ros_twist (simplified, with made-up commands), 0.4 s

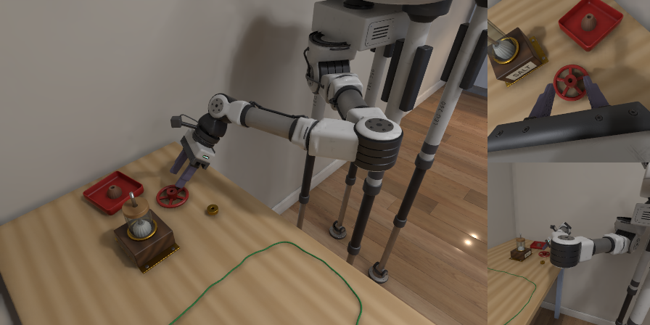R 725 6 931, 64 -6 -76, -9 -100 -1, 52. Base. Camera 876 679 1502, -36 -69 -62, -88 47 -2

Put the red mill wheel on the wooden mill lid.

twist: {linear: {x: 0.017, y: -0.002, z: -0.029}, angular: {x: 0.00, y: 0.00, z: 0.00}}
gripper: {position: 0.052}
cmd_vel: {linear: {x: 0.000, y: 0.000}, angular: {z: 0.000}}
